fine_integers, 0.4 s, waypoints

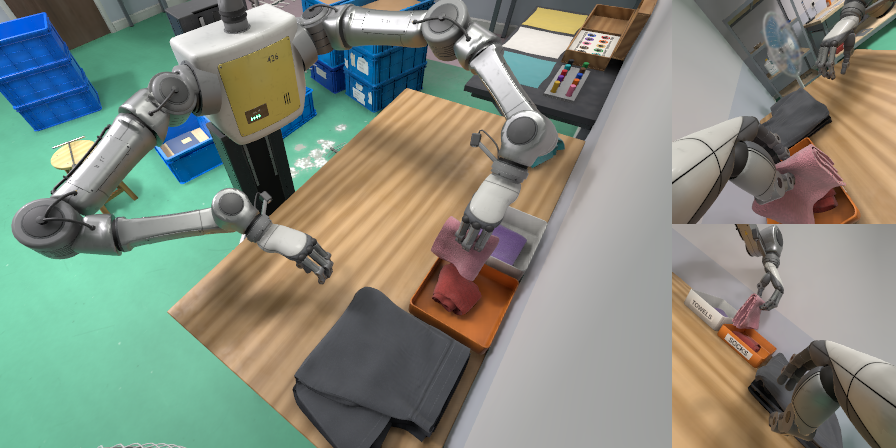R 579 -199 926, 36 15 -92, 84 37 39, 39, tips 14 23 134, 25 79 135, 7 78 135, -11 80 132. L 773 79 987, -1 0 -100, -24 97 0, 8, tips 17 -42 132, 25 -65 135, 7 -67 135, -11 -62 131. Base. Camera 955 -396 1601, -51 36 -78, 64 76 -7
57873,-19932,92551,15729,24098,4865,3921,1407,2321,13410,2461,7876,13537,673,7847,13529,-1138,7956,13173,77330,7872,98713,3730,-31108,52,765,1734,-4233,13248,2523,-6534,13503,690,-6702,13472,-1140,-6202,13120,0,0,0

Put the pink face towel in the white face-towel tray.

57868,-19962,92539,15728,24103,4876,3923,1435,2295,13414,2458,7833,13534,670,7851,13525,-1135,7960,13169,81681,8798,98424,3728,-31123,178,50,1737,-5347,12841,2398,-5675,13214,668,-6278,13302,-1142,-6226,13177,-2,2,-1
